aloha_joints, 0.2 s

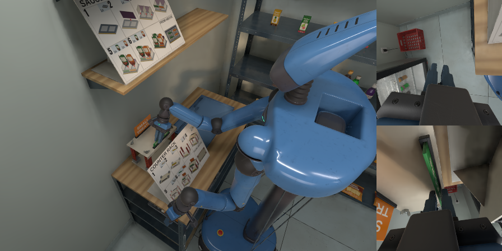R joints -28 46 76 22 -109 130, 590 146 1039, 1 41 -91, -100 3 0, 14. L joints 48 -9 144 -1 -110 -69, 297 462 957, 28 32 -90, -28 -87 -40, 12. Torso joints 660. Base. Camera 52 727 1984, 35 -59 -73, -85 -53 2
[0.843, -0.151, 2.508, -0.009, -1.915, -1.198, 0.13, -0.488, 0.811, 1.334, 0.392, -1.903, 2.261, 0.15, 0.660, 0.000, 0.000, 0.000]

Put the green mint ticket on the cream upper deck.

[0.843, -0.152, 2.508, -0.009, -1.915, -1.198, 0.13, -0.489, 0.828, 1.350, 0.397, -1.927, 2.274, 0.15, 0.660, 0.000, 0.000, 0.000]
